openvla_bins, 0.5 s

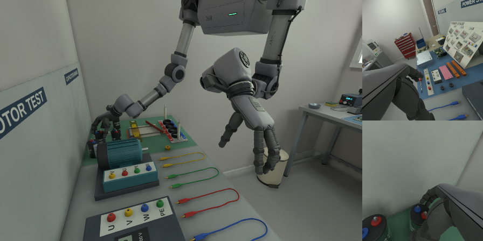R -439 69 908, -25 97 -2, -87 -22 44, 68, tips 15 5 125, 24 88 126, 5 88 125, -11 40 66, -27 38 60. L 139 80 396, -18 94 27, -52 -33 79, 96, tips 15 12 123, 26 -105 124, 5 -106 125, -16 -106 122, -40 -102 103. Base. Camera 499, 2 -92 -39

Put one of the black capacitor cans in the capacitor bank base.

128 129 128 128 128 128 131 128 136 128 127 120 128 128 118 128 128 128 128 128 128 128 128 128 128 128 128 128 255 128 128 128 128 128 128 128 128 128 128 128 128 128 128 128 128 128 128
